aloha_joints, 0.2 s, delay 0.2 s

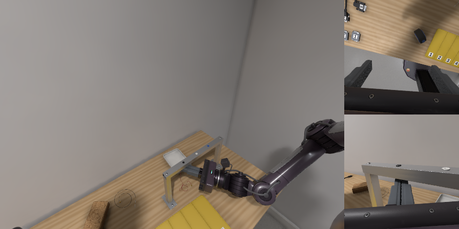R joints 19 48 -83 99 56 3 44, 499 -117 150, 92 40 6, 40 -92 -1, 0. L joints -23 129 27 115 -71 31 138, 422 320 344, 0 0 -100, 0 -100 0, 110. Torso joints 811. Base. Camera 245 194 671, 59 -60 -55, -73 -68 -4
[-0.406, 2.258, 0.473, 2.013, -1.244, 0.541, 2.406, 1.00, 0.329, 0.838, -1.447, 1.727, 0.971, 0.049, 0.763, 0.00, 0.811, 0.000, 0.000, 0.000]

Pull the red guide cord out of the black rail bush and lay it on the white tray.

[-0.412, 2.263, 0.475, 2.007, -1.242, 0.544, 2.406, 1.00, 0.243, 0.655, -1.384, 1.689, 1.171, -0.122, 0.574, 0.00, 0.811, 0.000, 0.000, 0.000]
